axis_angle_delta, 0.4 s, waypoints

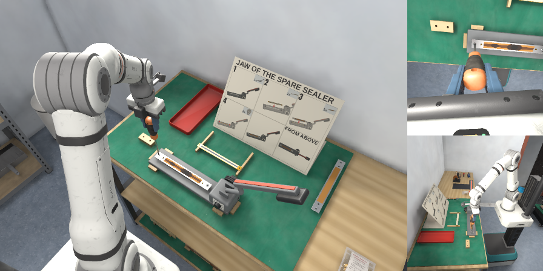R 468 238 218, -3 -2 -100, 13 -99 1, 31. Base. Camera 31 -288 978, 51 36 -78, 55 -84 -3

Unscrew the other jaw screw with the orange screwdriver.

position: 0.0 0.0 0.6; rotation: 0.03 0.00 -1.00 6.7; gripper: 2.2
base: -0.1 0.0 0.0
